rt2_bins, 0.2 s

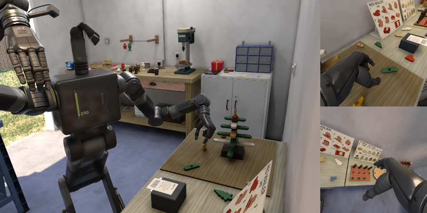R 438 -262 603, 0 0 -100, 100 0 0, 96, tips 15 -12 123, 21 106 124, 4 106 125, -13 107 122, -28 104 102. L 279 479 133, -2 -50 -87, -100 4 0, 27, tips 16 -18 124, 15 -76 125, 6 -43 74, -10 -40 66, -22 -40 59. Base. Camera 1117 -381 739, -77 55 -33, 60 80 -4

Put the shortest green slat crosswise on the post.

0 128 128 128 128 128 128 0 128 128 128 128 128 128 128 128 128 128 128 128 128 128 128 135 103 105 128 128 114 184 128 128 128 128 128 128 128 128 128 128 128 128 128 128 128 128 128 128
